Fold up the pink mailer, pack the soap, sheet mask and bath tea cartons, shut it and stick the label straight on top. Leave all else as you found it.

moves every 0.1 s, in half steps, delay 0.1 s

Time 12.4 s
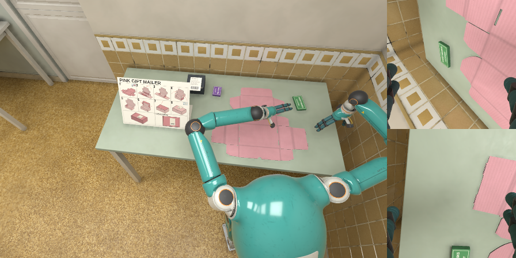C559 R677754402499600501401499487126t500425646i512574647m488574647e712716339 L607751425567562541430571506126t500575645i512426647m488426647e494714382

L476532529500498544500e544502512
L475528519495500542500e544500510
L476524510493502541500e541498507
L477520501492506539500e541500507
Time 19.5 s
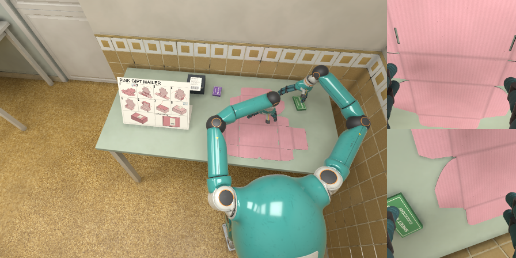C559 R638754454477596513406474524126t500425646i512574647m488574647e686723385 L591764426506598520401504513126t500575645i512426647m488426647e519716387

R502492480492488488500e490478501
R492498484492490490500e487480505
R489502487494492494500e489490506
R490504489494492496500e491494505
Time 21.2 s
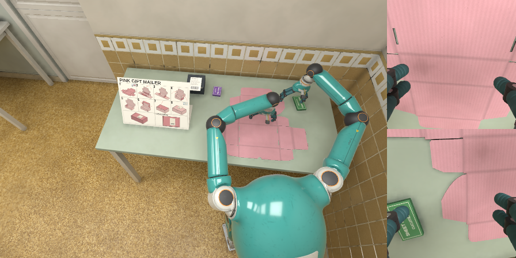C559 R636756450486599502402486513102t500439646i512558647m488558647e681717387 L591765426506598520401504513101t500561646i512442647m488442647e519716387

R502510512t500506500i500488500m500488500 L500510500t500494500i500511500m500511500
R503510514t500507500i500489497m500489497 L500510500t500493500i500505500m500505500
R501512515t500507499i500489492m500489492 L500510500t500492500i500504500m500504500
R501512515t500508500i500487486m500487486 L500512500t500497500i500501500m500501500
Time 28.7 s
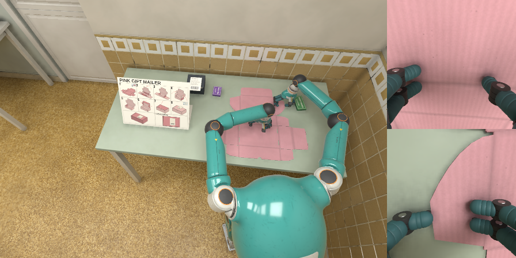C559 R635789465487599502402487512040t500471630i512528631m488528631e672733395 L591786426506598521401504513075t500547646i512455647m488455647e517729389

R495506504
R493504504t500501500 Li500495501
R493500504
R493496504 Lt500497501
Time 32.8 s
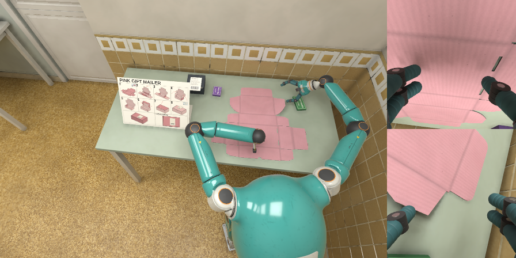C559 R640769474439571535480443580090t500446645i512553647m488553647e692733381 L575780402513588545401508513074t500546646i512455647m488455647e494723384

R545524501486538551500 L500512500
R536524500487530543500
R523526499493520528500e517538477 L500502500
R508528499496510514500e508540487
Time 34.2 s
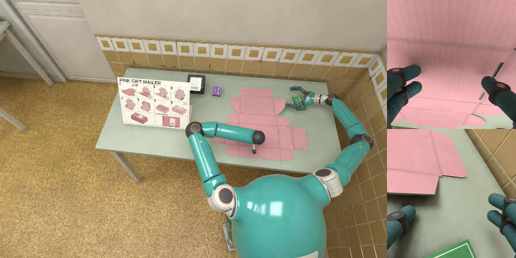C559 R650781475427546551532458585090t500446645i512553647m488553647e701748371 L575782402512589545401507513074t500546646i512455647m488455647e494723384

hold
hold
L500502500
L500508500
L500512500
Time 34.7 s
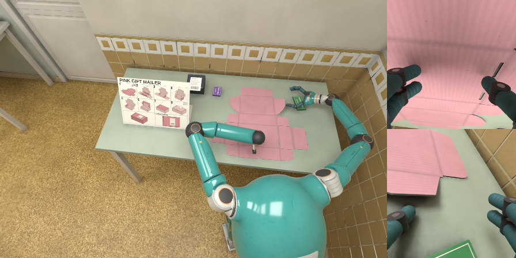C559 R650781475427546551532458585090t500446645i512553647m488553647e701748371 L575782402512589545401507513074t500546646i512455647m488455647e494724384

L500514500
L500514500
L500514500
L500514500
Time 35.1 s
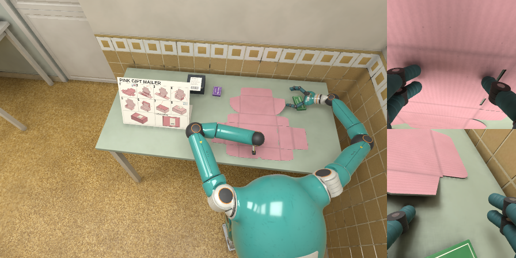C559 R650781475427546551532458585090t500446645i512553647m488553647e701748371 L575785402512589545401507513075t500546646i512455647m488455647e494725384

L500516500
L500518500
L498520501
hold
Li500499501
hold
R492502503 Lt500499501
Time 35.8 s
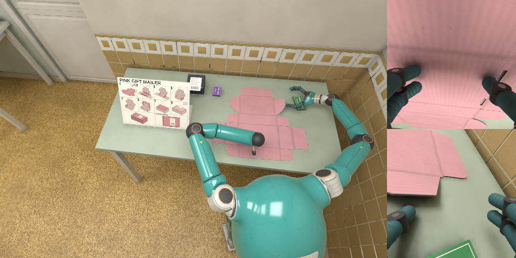C559 R650781475427546551532458585090t500446645i512553647m488553647e701748371 L575786402512588546401507512075t500547645i512455646m488455647e495726384

R473502503 L498522501
R455500505 L498524501
R449496505
R448488503
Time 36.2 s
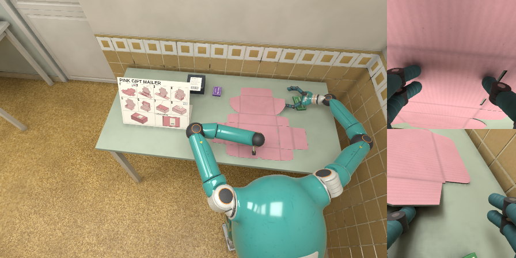C559 R645781475427546550532458585090t500446645i512553647m488553647e700749372 L575785402512588546401507512075t500547645i512455646m488455647e495726384

R449476501 Li500499501
R449468501t500497500i500503500m500503500
R451466500495502504500t500496500 Li500498502
R454466495484500508500i500502500m500502500
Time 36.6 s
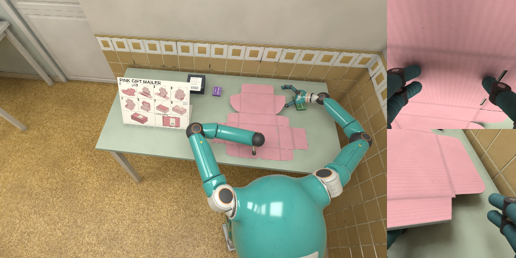C559 R634776475427546551532458585091t500446645i512553647m488553647e699746374 L575785402512588546401507512075t500547645i512455646m488455647e495726384

R461464490463496517500t500497500e478480527 Lt500498501
R465460478448488522500t500496500e469480534
R465448461455476516500 L499524498i500498501
R466444444467468507500 Lt500493500i500503500m500504500
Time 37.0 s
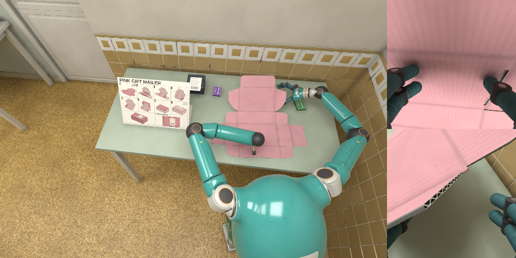C559 R626768472420548536531482593094t500445646i512555647m488555647e694742379 L575785402512588546401507512078t500549646i512452647m488455647e495726384

R466454431475472500500 Lt500487499i500508499m500509499
R468468424481478494500t500498499 Lt500481498i500513499m500513499
R468482418486482490500 Lt500482499i500513500m500509500
R468494418487486487500 Lt500488499i500512500m500502500
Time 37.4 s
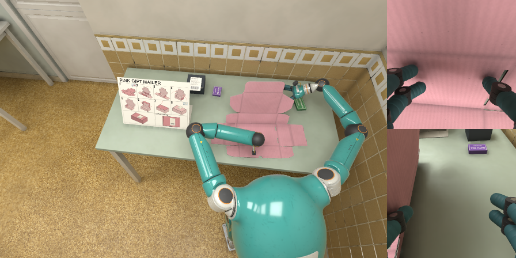C559 R618758456415553509511501599095t500443646i512555647m488555647e692738381 L575786402512588546401507512071t500545645i512452646m488462646e495726385

R467518423489492481500e517476481 Lt500498500i500509500m500496500
R467536429493496473500e515474482 Lt500502500i500506500m500494500
R471540434499502466500 L497524497t500504501i500505500m500494500
R475536441503508467500 Lt500505501i500504500m500495500
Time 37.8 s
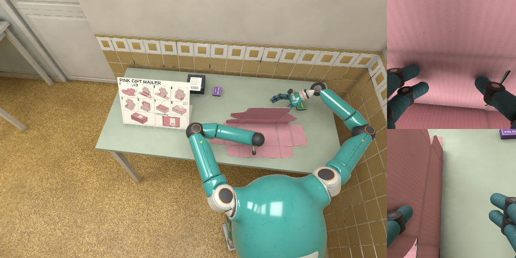C559 R611761439424565499505507600095t500443645i512555647m488555647e696733377 L576786402512588546401508512063t500538644i512453646m488463646e495726384

R482530449504508475500 Li500503501m500496501
R488526460504504486500t500499500 Lt500506502
R492522471 Lt500506501i500502501m500498500
R495522479499500498500t500495500
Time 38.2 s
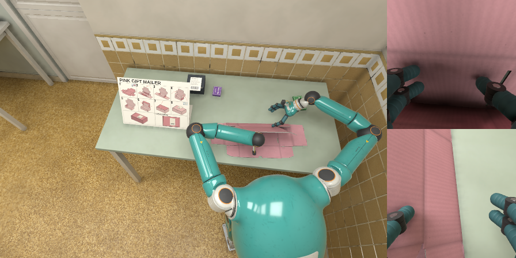C559 R608767428437578504511503599093t500445645i512555647m488555647e698729374 L576786402512588546401507512066t500539644i512454646m488458647e495726385

R495518487t500491500 Lt500506501m500499500
R496516495t500488500
R497510503499498498500t500485500 Lm500499500
R498502518t500484499 Lt500506501
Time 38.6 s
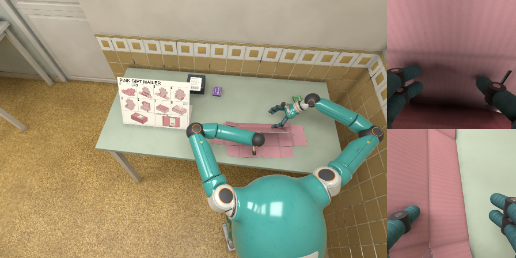C559 R608768426438578505512503599086t500452646i512555647m488555647e699728373 L576786402512588546401507512067t500539644i512455646m488456647e495726385

R502488542499498498500t500483499
R504480562497496499500t500485498
R505486575492492501500e452510552 Li500501501
R504500579488490502500t500497499e440512559
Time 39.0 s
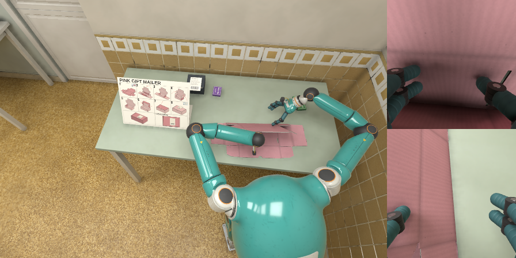C559 R608766433439579502510505599101t500437645i512555647m488555647e695730378 L576786402512588546401507512067t500539644i512454646m488456647e495726385

R506510578489490504500t500501500
R510518573489492506500t500503500
R518528566494494506500t500504500
R519530555498496505500t500506500
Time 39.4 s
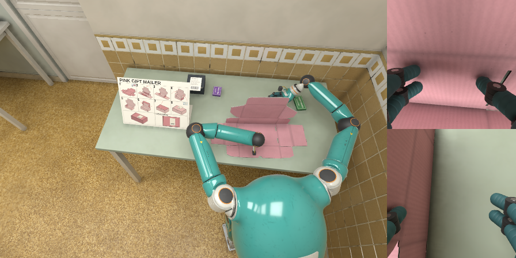C559 R610767449437577489502515599103t500435645i512555647m488555647e681734390 L576786402513588546401508513067t500539644i512454646m488456647e495726384

R510518530t500506501
hold
R501500502t500503501
hold
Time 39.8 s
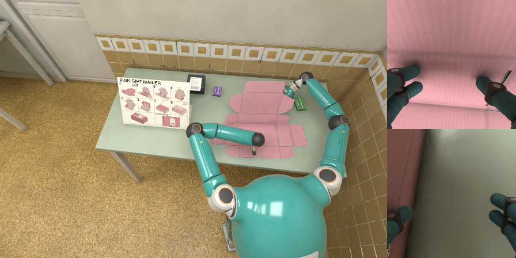C559 R612771456435575487499516599096t500442645i512555647m488555647e675737394 L576786402513588546401508513067t500539644i512454646m488456647e495726385

Rt500501500
hold
R499502504
hold
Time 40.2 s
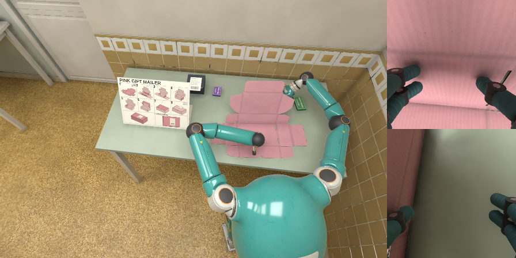C559 R612771456435575487500516599095t500444646i512555647m488555647e675737394 L576786402513588546401508513067t500539644i512454646m488456647e495726384

R499502503
hold
hold
R545496508501496508500t500505500i500495500m500495500 L495502498
R589490514501492515500t500503500i500498500m500498500 L496478499
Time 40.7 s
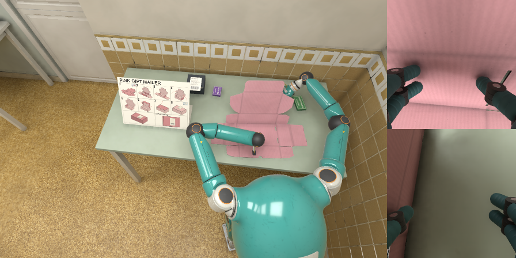C559 R613771457434574487499516599094t500444646i512555647m488555647e675737394 L576786402512588546401507512067t500539645i512454646m488456647e495726384

R603484509506488511500t500515500i500489500m500489500 L501458504499500498500
R592478498513484502500t500501500i500497500m500497500 L503452501502502499500t500498496i500504497m500504495
R581470483528478488500t500501500i500495500m500495500e540466476 L497466499501508504500t500492491i500512485m500512484
R572468471543472477500t500498500i500498500m500498500e569462449 L494482496501516510500t500489485i500512484m500512485
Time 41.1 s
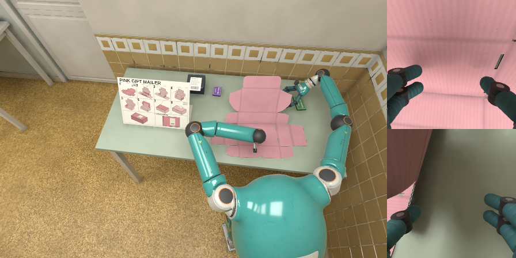C559 R635767458432572486488508599079t500452646i512548647m488548647e677736393 L576777402513588545401507514067t500543643i512458645m488459644e494722384

R561472462550470472500t500501500e579470435 L489490491503528520500t500489491i500503498m500501499
R549478458552466474500t500503500e574472432 L482492489502542531500t500490497i500504502m500504502
R535490454544462474500t500512499i500490499m500490499e558474440 L476494487503556539500t500503502i500502497m500502497
R524496452534458476500t500502500i500499500m500499500 L473496484504564543500t500505499i500502493m500502493
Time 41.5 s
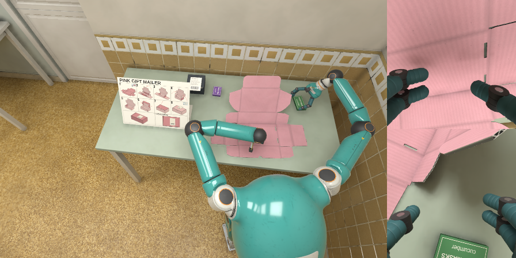C559 R648761450450586502463476590077t500452646i512546647m488546647e693729380 L572775400508589544409489539045t500529633i512467638m488467637e494718382

R517500444527452474500t500508500i500493500m500493500 L473496482504568547500t500503496i500500494m500500495
R512500437523448469500t500496500i500504500m500504500 L473498482504570549500t500494497i500502500m500502500
R509502434522446465500 L473496484504568547500t500484492i500510496m500511496e501472491
R508502436518448466500 L474498486504560541500t500499500i500502499m500502499e501472489
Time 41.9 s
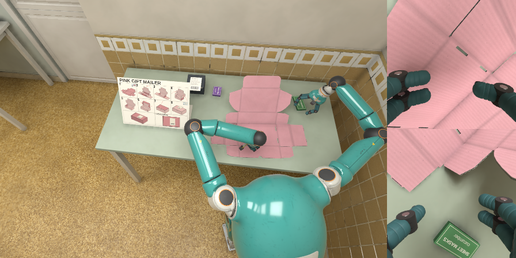C559 R652761437469595507428471563068t500457646i512542647m488542647e701724369 L566774396499589546449460577043t500530630i512470631m488470631e493712381

R505500446515456469500 L479498488504548535500t500505500i500497500m500497500
R502500457511466477500 L484498491501538527500
R502502476506480487500t500499500 L492500494501520515500i500496501
R502502493 L497500497499506504500
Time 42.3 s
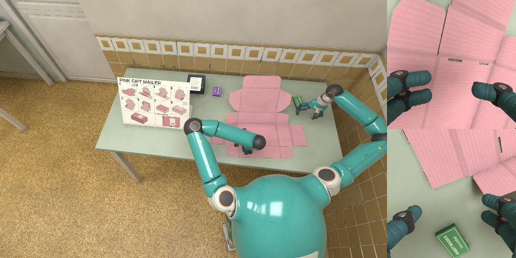C559 R653762426486598511408483535074t500454645i512545646m488545646e705721362 L562774394494587549488451586044t500531629i512470631m488470631e493707379

hold
hold
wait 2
R499500498
hold
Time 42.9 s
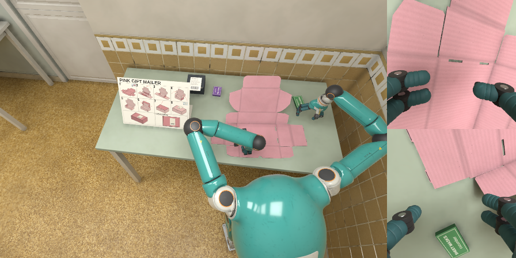C559 R653762426487598511407484534074t500454645i512545646m488545646e705721361 L561774393494587548490451587046t500532629i512469631m488470631e493707379

hold
hold
R502500499 B496501497
B485503489
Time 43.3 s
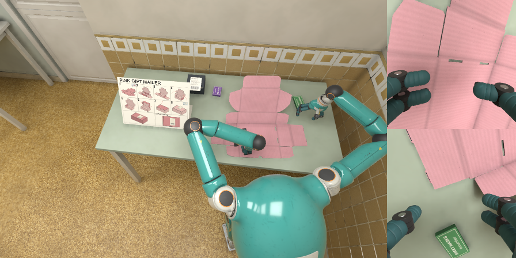C559 R653762425487598511407484534074t500454645i512545646m488545646e705721361 L562774393494587548490451587046t500532629i512469631m488470631e493707379

B470505479
R499494492 B457508469
L502496493502500499500 B449510463
B446511461
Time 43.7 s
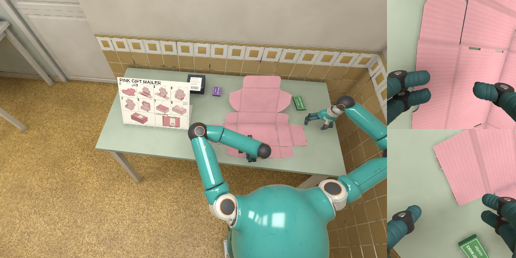C559 R662762405487598512410484541074t500454645i512545646m488545646e709721341 L568774380498587549496451587046t500532629i512469631m488470631e498707372

B449511464
B457509469
B469506477
B484503488
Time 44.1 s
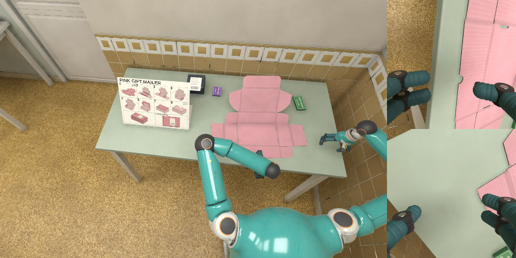C559 R671761373489598514415483550074t500453645i512545646m488545646e711720304 L575773359503587549505451587046t500532629i512469631m488470631e505707358

hold
hold
hold
hold
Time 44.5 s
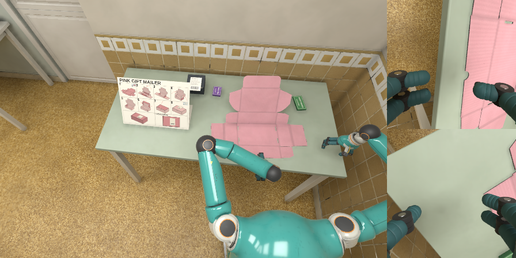C559 R672762371489598513415484551074t500453645i512545646m488545646e711721297 L576774357504587549506451587046t500532629i512469631m488470631e506707356

hold
hold
hold
E503500
E522500
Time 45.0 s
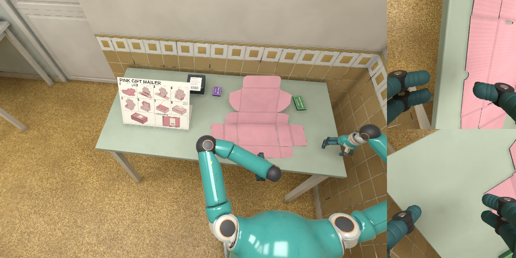C559 R672762371489598514415484551074t500453645i512545646m488545646e711721298 L576774357504587549506451587046t500532629i512469631m488470631e506707356

E551500
E578500
E589500
E578500
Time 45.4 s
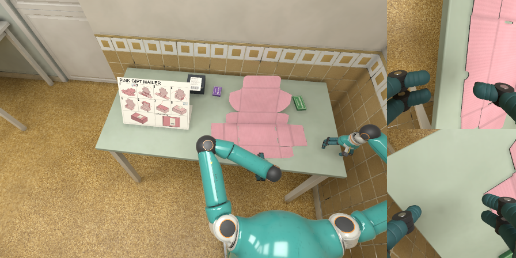C559 R672762371489598514415484551074t500453645i512545646m488545646e711721297 L576774357504587549506451587046t500532629i512469631m488470631e506707356

E549500
hold
hold
hold
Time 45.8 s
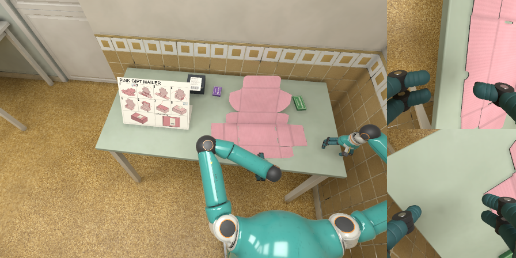C559 R672762371489598514415484551074t500453645i512545646m488545646e711721297 L576774357504587549506451587046t500532629i512469631m488470631e506707356

hold
hold
hold
R475502514500494498500 L500518500502500500500
R448504528500488496500 L500534500
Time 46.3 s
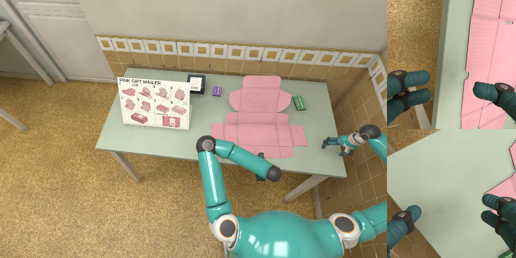C559 R672762371489598514415484550074t500453645i512545646m488545646e711721297 L576774357504587549506451587046t500532629i512469631m488470631e506707356

R427506539500482494500 L500526500
R415504544502480494500 L500510500
R403504549501476492500
R394506556499474492500e431512601
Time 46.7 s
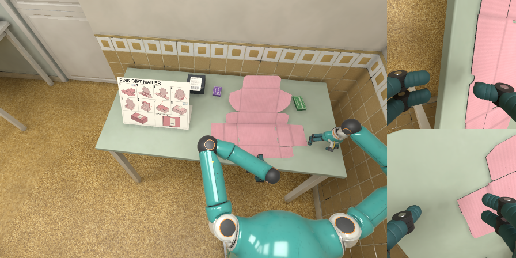C559 R655763380492599512408488538074t500453645i512545646m488545646e705725313 L576779357504587550506450587046t500532629i512469631m488470631e508710357

R388508560499474492500
R388508562501474492500
R390512564501476492500
R394512564502480494500
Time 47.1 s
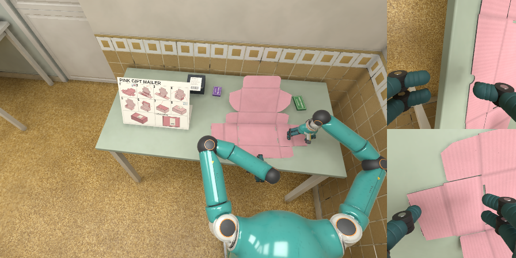C559 R630765393496599510402494519074t500453645i512545646m488545646e687728335 L576779357504587549506450587046t500532629i512469631m488470631e508710357

R403514565502484496500
R415516566502488496500
R427528572502492498500
R439542575e406506529
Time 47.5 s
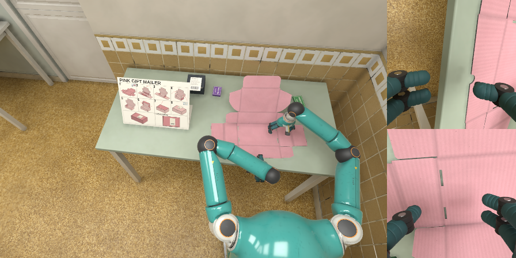C559 R610768407499600509400498507074t500453645i512545646m488545646e664729349 L576779357504587550506450587046t500532629i512469631m488470631e508710357

R458554561
R475560544
R490554523
R499540508
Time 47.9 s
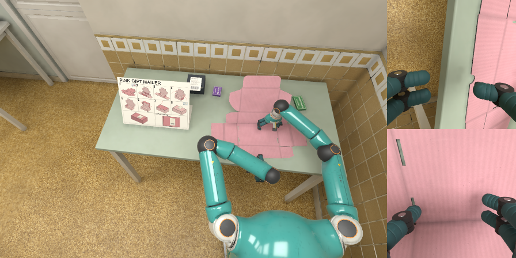C559 R601780419499600510400498507075t500453645i512545646m488545646e646732354 L576779357504587550506450587046t500532629i512469631m488470631e508710357

R502520502
hold
hold
hold
hold
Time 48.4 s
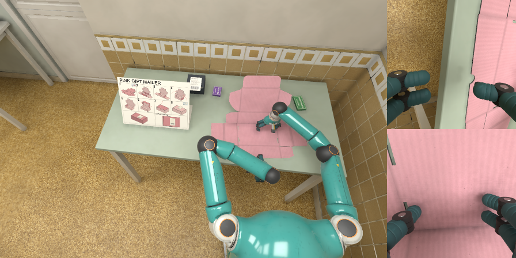C559 R601784419498599510400498507075t500453645i512545646m488545646e646735354 L576779357504587550506450587046t500532629i512469631m488470631e508710357

hold
R502500502
hold
R500500500
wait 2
R500504500
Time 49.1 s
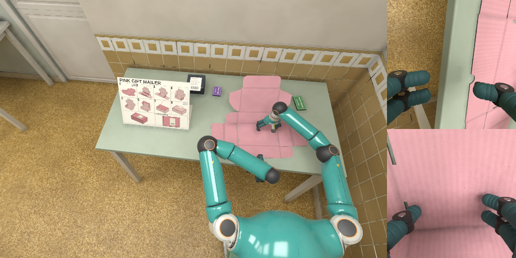C559 R601784420498599510400497507075t500453645i512545646m488545646e646735354 L576779357504587550506450587046t500532629i512469631m488470631e508710357

R500508500
R500512500
R500514500
R500514500
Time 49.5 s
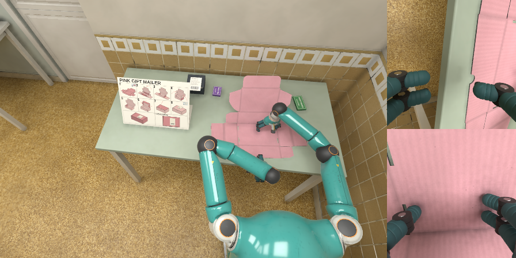C559 R601785420498599510400497507075t500453645i512545646m488545646e646736354 L576779357504587550506450587046t500532629i512469631m488470631e508710357

R500520500 L500500500
R500524500i500501501
R500528500
R500530496
R499532486
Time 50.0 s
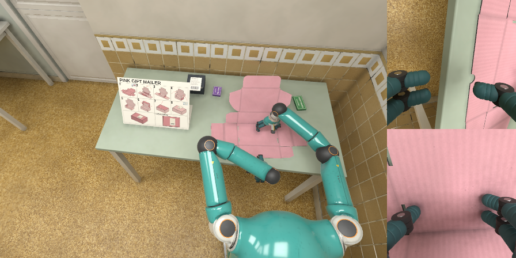C559 R601786420498599511400497507075t500452645i512544646m488545646e646737354 L576779357504587550506450587046t500532629i512469631m488470631e508710357

R496534468t500502501i500502502
R492534442
R491534428i500502502
R490534424i500502502
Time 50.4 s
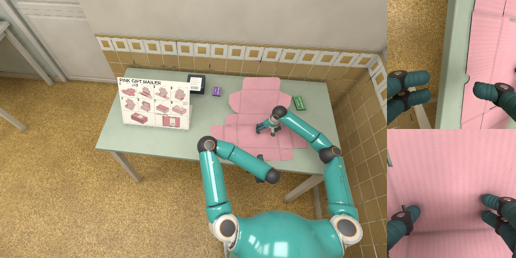C559 R600785414498599512400497507075t500453645i512545646m488545646e652738353 L576779357504587550506450587046t500532629i512469631m488470631e508710357

R491534430
R492534444
R495534462
hold
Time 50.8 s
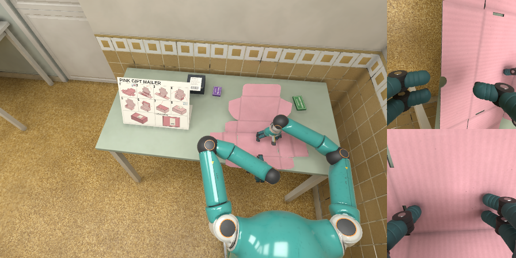C559 R598785402498599513400497507075t500453645i512546647m488545646e659739351 L576779357504587550506450587046t500532629i512469631m488470631e508710357

hold
hold
L498526506
L497548510
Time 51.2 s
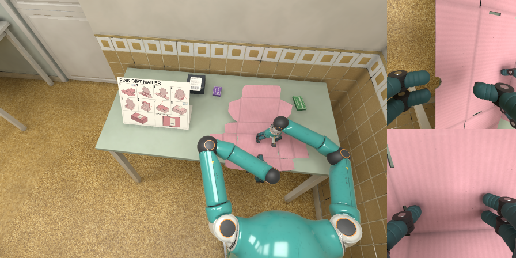C559 R598785400498599512400497507075t500454645i512546647m488545646e660739351 L576779357504587550506450587046t500532629i512469631m488470631e508710357

R499536490i500501501 L497552514
L497542520
L500524528
L501504534
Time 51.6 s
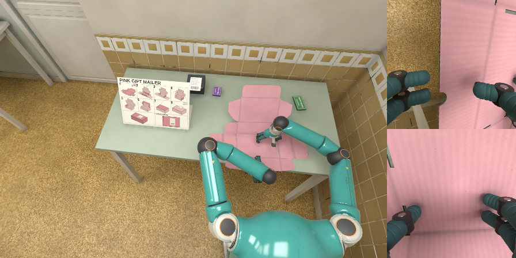C559 R598785400498599512400497507075t500454645i512546647m488545646e660739351 L576788359504587549506450587046t500532629i512469631m488470631e507717359

L500488530498500500500
Rt500501501 L500476526494500500500
L496460528488500501500i500504499
L488450533482500501500m500505499
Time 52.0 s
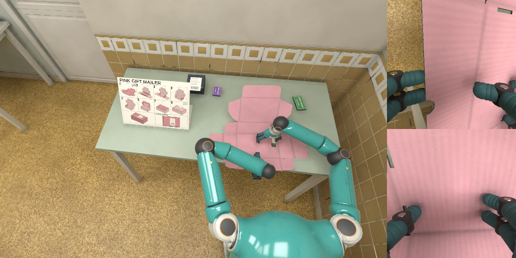C559 R598785400498599512400497507075t500453645i512546647m488545646e660739351 L576787364503588547507453588050t500532629i512465631m488465631e504717358

L483448535474500502500i500506499m500505499
L477450542470500500500m500506498
L476460550470500500500i500506498e469486486
L478472558472500502500m500505498
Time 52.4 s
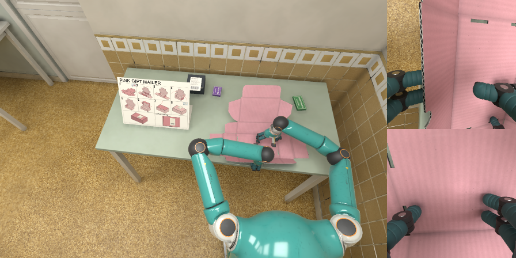C559 R598785400498599512400497507075t500454646i512546647m488545646e660739351 L573779370502594534507466594048t500532629i512467631m488467631e497713355

Ri500501501 L487482563478500502500i500505498
L493490567484500501500m500504499
L498500560
L502508552
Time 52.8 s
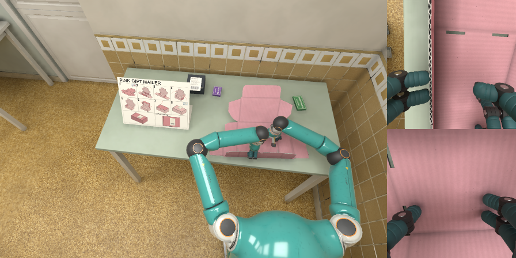C559 R598785400498599512400497507075t500453646i512546647m488545646e660739351 L569773384501599515507485599046t500532629i512470630m488469630e496714355

L501514544
L503518536
L502518526
L501512516t500501501i500500501m500500501
